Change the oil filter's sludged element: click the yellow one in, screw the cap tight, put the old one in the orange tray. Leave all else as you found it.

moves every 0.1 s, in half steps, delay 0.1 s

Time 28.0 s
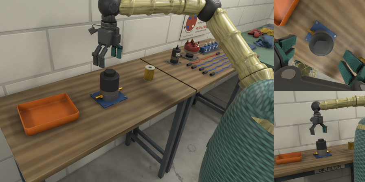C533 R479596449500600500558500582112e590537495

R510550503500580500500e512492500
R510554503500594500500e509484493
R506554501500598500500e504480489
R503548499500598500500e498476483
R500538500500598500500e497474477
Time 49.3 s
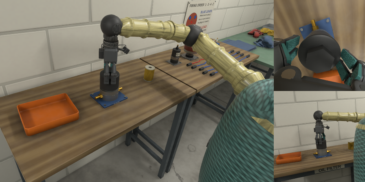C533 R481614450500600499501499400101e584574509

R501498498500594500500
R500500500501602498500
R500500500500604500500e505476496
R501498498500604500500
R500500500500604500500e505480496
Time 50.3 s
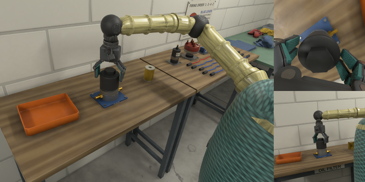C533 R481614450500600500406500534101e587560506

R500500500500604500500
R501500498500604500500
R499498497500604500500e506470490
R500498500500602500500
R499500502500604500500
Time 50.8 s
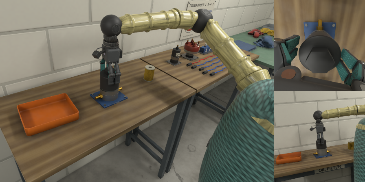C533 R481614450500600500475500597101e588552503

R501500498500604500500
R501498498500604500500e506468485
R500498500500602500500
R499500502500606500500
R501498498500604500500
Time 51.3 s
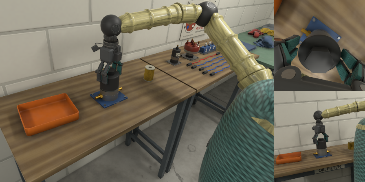C533 R481614450500600500568500574101e590542499

R499498497500586500500e503470483
R500500500500562500500
R500502500500532500500
hold
hold
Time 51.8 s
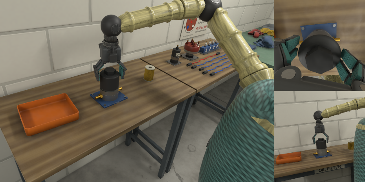C533 R481614449500600500594500533101e591537496

hold
hold
R500498500500500500475
hold
R500500500
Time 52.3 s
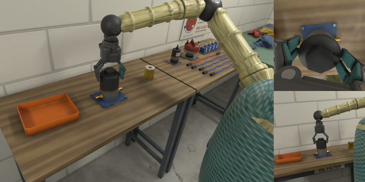C533 R481614449500600500594500534090e591537496

hold
hold
R498502499500484500500
R498500499500460500500
R498500499500434500500
R498500499500410500500
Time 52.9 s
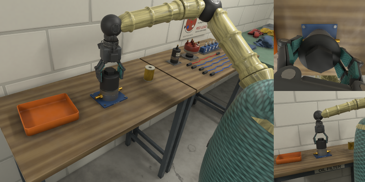C533 R481614450500600500589500546089e591538497

R498500499500396500500
R498498499500390500500
R498498499499390502500e494544522
R498498499499392502500
R498498499499392502500
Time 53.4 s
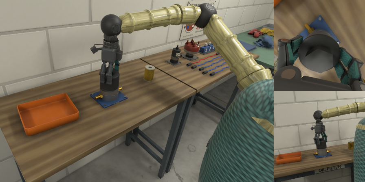C533 R482613450500600500506500600089e589550503

R498496499499392502500
R498496499499392502500
R498496499499392502500e492540514
R499496497500394500500
R499494497500396500500
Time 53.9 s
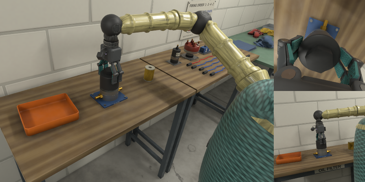C533 R481613450500600500418500558089e587559506

R499494497498398499500
R499494497498398499500
R499494497498398499500e491530507
R499494497498398499500
R499492497500398500500
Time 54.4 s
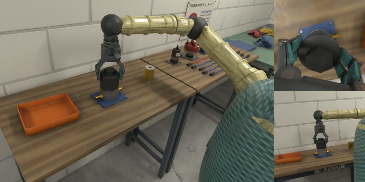C533 R481613450500600500403500475089e586565508

R499492497500398500500
R499492497500398500500e492528505
R499492497500398500500
R501490498500402500500
R501490498500420500500
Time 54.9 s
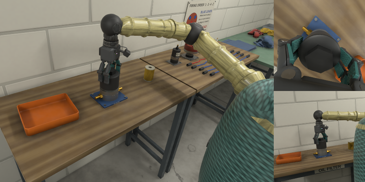C533 R481613450500600500475500403089e584573509

R501490498500440500500
R498500499500466500500
R498502499
hold
hold
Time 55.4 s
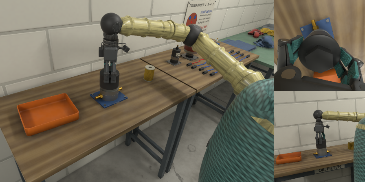C533 R481612450500600500512500401089e584574509

R500480500
R500462500500504500500
R501444498500520500500
R502436497500540500500e500464488
R502438489500564500500e499458486
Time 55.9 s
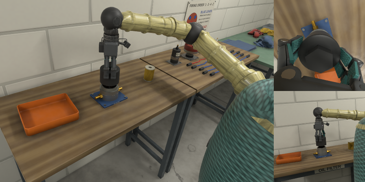C533 R481605449500600500505500400089e584570508

R503450476501584498500e498454483
R505470456501592498500
R508490440500590500500
R507500432500588500500
R508502431500588500500
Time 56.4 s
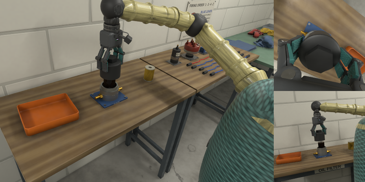C533 R483595439500600500430500429089e582556502

R508504431500590500500
R508506431499590502500e488464472
R509510433499590502500e488466472
R509520433498592499500
R507532441498594499500
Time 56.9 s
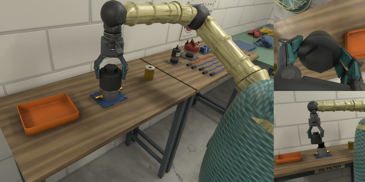C533 R485597420500600500400500506089e579545493

R506546450500594500500
R505558468499594502500
R503564483499592502500
R501568494500594500500
R499570497500594500500e494490490
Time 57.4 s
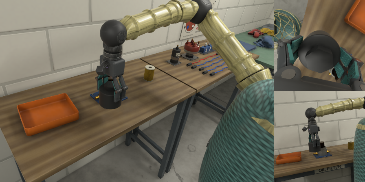C533 R486610411500600500435500576089e577539488

R500562500499594502500
R502550501500592500500
R503536499500580500500
R499528497500560500500
R500520500500536500500
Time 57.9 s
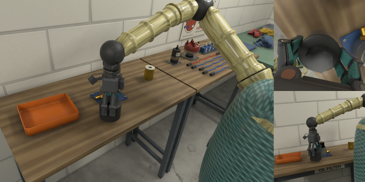C533 R486626410500600500513500599089e575534483

R501516503500514500500
R500512500
R499508497
R498504499
R500504500500500500500
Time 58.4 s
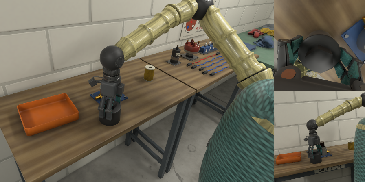C533 R486630410500600500529500596089e574533482

hold
hold
R500500500
hold
hold
hold
R500500500500500500514
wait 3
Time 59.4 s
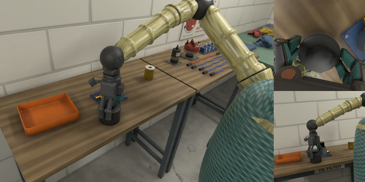C533 R486630411500600500529500596103e575533482

R501496498
R501482498
R500464500
R500442500
R501426503501500503500
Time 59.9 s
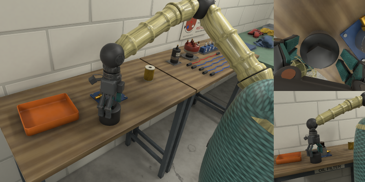C533 R486626410500600500530500596103e576532482

R503418515504500509500
R505420531506500517500
R509444545508500526500
R509474556510500531500
R508490561510500534500
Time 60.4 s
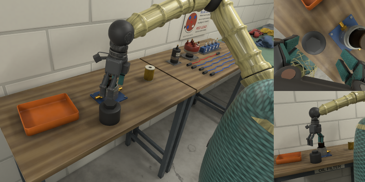C533 R487607418484599505529500596103e593522485

R509492559512500535500
R510492557511500537500
R508492558511500537500
R508492561512502535500
R508494558512502535500e563508528
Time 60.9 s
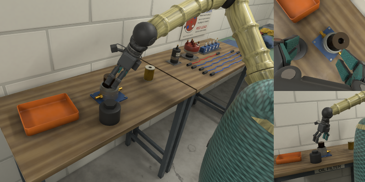C533 R489605435453587514529500596103e613519492

R498506555511500532500
R485524554509500528500
R472536539506500517500
R469538521
R472534512
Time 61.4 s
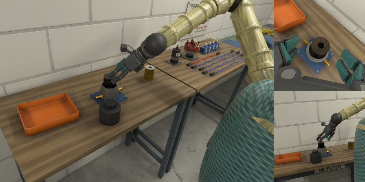C533 R487609447435573520530500596103e618524498

R477528507
R484522504
R487514502
R493508500
hold
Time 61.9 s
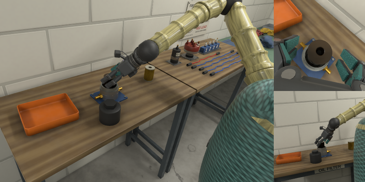C533 R481616449434573521530500595103e612528499

hold
hold
R501498498499500502460
R500498500499500502460
R500500500500500500460
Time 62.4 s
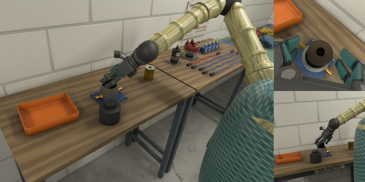C533 R481616449434572520530501595079e612529499

R500500500500500500463
hold
hold
hold
hold
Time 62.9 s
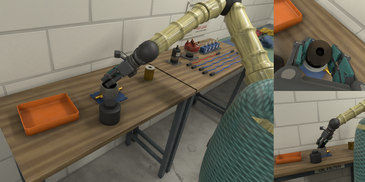C533 R481616450434572520530501595054e612529500

R498496499
R498490499
R498482499
R501474498
R501468498
R500460500
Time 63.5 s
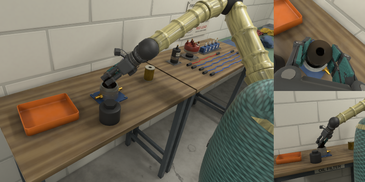C533 R481612449434572520530501595054e614526498

R501450498
R501436498
R491430492
R476436481501496498500
R455456466503494499500
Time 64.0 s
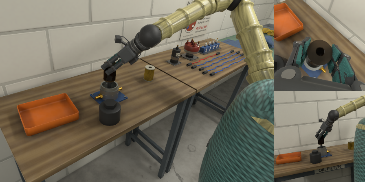C533 R480596448434572520529501596054e617520494

R434482454502492501500
R422500443499490502500
R421506442499490502500
R421504442499488502500
R420504439500488500500
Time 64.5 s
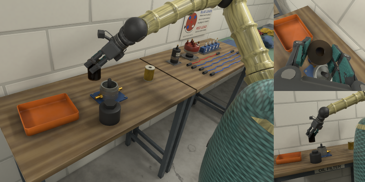C533 R462593435433573515521500598054e597519485

R420504439502490501500
R420506439501490503500
R422504440499488502500
R421508442499488502500
R421518444499490502500
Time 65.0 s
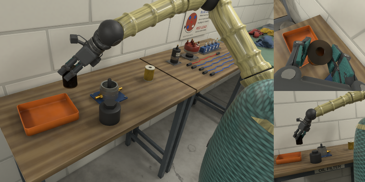C533 R442594420432573508512500599054e580523477

R428532446501490503500
R440542456501492503500
R459554471499494502500
R479554485
R491548495
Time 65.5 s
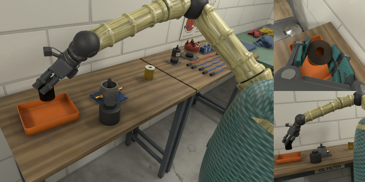C533 R425604407431573503504500600054e563531468

R501532498
hold
R500502500
R500498500
hold
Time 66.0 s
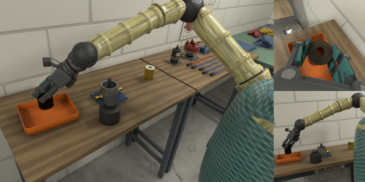C533 R423611407431572502504500600054e560534468

R500506500
R500520500
R500532500
R500540500
R503540499
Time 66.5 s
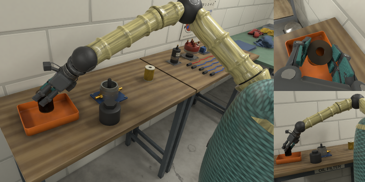C533 R423616407431572502504500600054e559536468

R501534498
R501524498
R500516500
R502512501
R500510500
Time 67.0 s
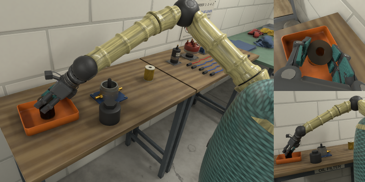C533 R424624406431572502504500600054e556539468

R500506500
hold
hold
R500502500500500500538
hold
hold
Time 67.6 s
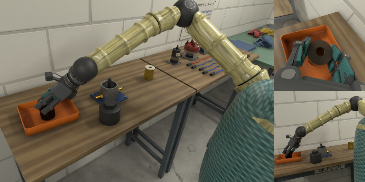C533 R424625406431572502504501600062e556540468

hold
hold
hold
R504490500
R512472500
R519450500
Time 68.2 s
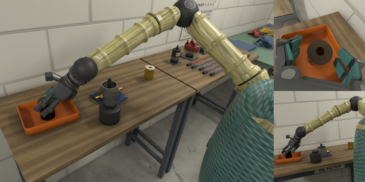C533 R424624407431572502504501600092e557538469

R524434498
R536424502501500498500
R548420512501504498500
R562436529500508500500
R574466548500510500500
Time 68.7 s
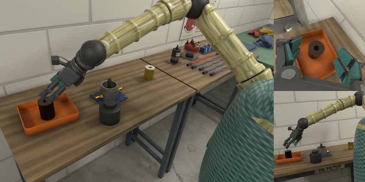C533 R432607408431572503505500600092e567529470

R582490562499514497500
R583500568499516497500
R583502568499516497500
R583502568499516497500
R583502568501516498500
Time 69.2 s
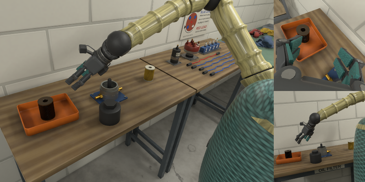C533 R456602425432573512519501598092e591521483

R585502569501516498500
R584502566499516497500
R583502568499516497500
R585502569499516497500e583502533
R584502566499518497500e583506533
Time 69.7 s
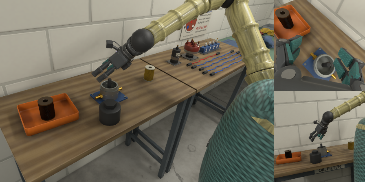C533 R476603442435573521531501595092e609519490

R583502568499518497500
R583504568499516497500
R583502568501516498500
R585502569501516498500
R583500568500516496500
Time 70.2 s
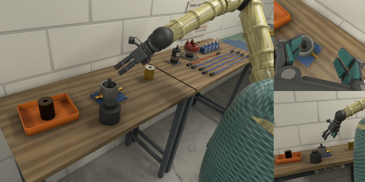C533 R501603462440574530546501589092e639522500

R584502566500518496500
R583502568501518498500
R583502568501516498500
R585504569499516497500e597542517
R583502568499518497500e595548516
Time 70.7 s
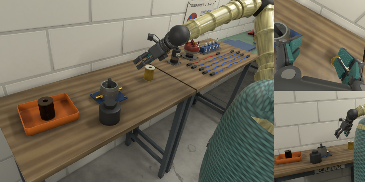C533 R522603478445575538557501582092e659528503

R577506562499516497500e584546510
R566512553501514498500
R548522540501510498500
R528532523501506498500
R512528512501504498500
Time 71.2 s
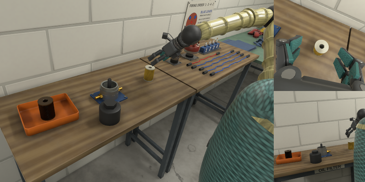C533 R541607494451575544567501574092e682541507

R505514503
hold
hold
R498500499
hold
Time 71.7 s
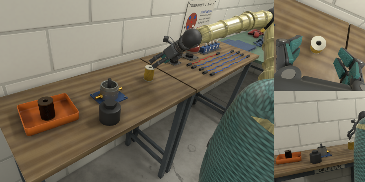C533 R543609495452576545568500573092e682542507

hold
R497500501
hold
hold
hold
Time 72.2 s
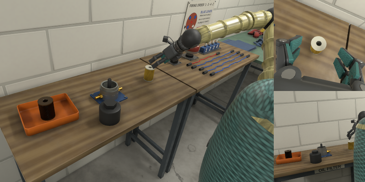C533 R542610495452576545568500573092e681542508

R495512504
R487528511
R479542516
R475546518
R477544519
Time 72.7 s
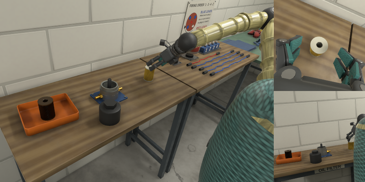C533 R538618498452576545568500573092e676543510

R481538517
R485528514
R487520511
R491516507
R492512505
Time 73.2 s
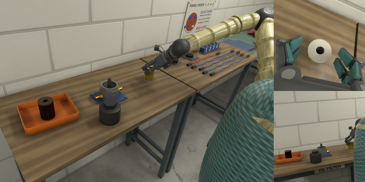C533 R534625502452576545569500573092e671545512

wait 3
R500500500
hold
R500500500
hold
hold
R500500500500500500460
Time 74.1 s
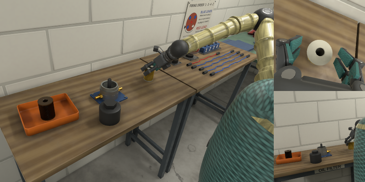C533 R534626503452576545568500573092e670545512

R500500500500500500460
R500500500500500500460
R501500498500500500475
hold
R500500500
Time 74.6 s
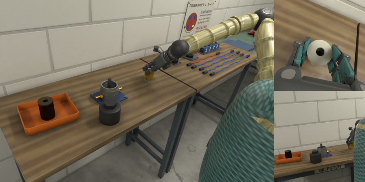C533 R534626503452575545568500573054e670545512

R500492500
R500478500
R498460499
R499444497
R494430494
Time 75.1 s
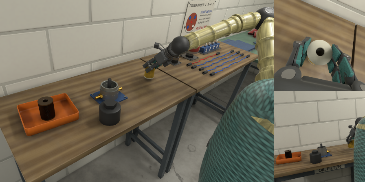C533 R534619503452576545568500573054e673543510

R488412488500498500500e508472482
R474408473500494500500
R458414457500490500500
R441432442500486500500
R429456431500482500500
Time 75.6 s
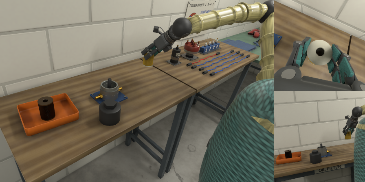C533 R525596494449576541563500578054e668531505

R425478426502480501500
R422492424502480501500
R421498421500480500500
R421502421499480502500
R421500421499480502500
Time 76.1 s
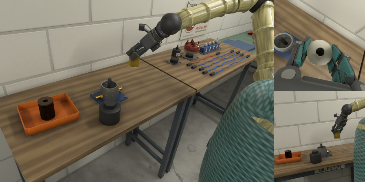C533 R504593473443576532548500588054e645521499

R423502422499480502500e415490487
R425500426499480502500
R436502435500482500500
R448502446499486502500
R459504459499490502500
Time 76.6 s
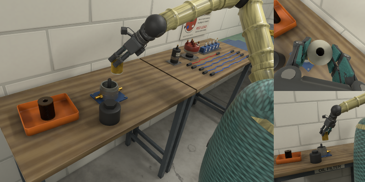C533 R486594454439576522534500594054e625518494

R471508474499492502500
R482516483
R492516490500498500500
hold
hold
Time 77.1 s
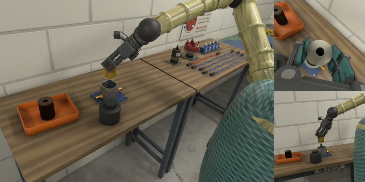C533 R481597450438576519530500595054e619518493

hold
hold
R499506497
R499512497
R498516499
